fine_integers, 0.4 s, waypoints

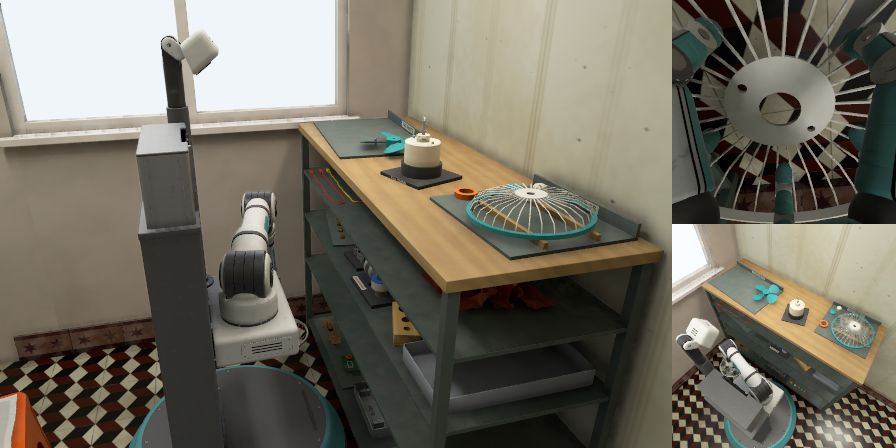R 193 519 139, 3 0 -100, -42 91 -1, 137, tips 0 -80 146, 72 -20 147, 43 59 147, -45 61 146, -72 -20 148. Base. Camera -49 -1188 1359, 25 88 -40, 96 -27 0
19329,51851,13875,-6620,30438,-86,13653,0,-7995,14636,7234,-2038,14706,4338,5861,14749,-4458,6146,14608,-7152,-2008,14758,0,0,0

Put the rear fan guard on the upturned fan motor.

18958,52179,14196,-6674,30683,-54,13549,0,-7578,14723,7148,-2320,14698,4421,6129,14739,-4444,6127,14606,-7166,-2301,14721,1,17,-1
